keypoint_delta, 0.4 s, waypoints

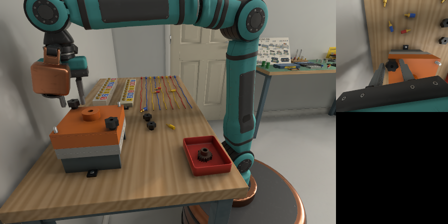R -275 205 481, 0 100 0, 94 0 34, 40. Camera 349, 0 45 89, 100 1 0

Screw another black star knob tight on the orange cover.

R499500500550501462454500540
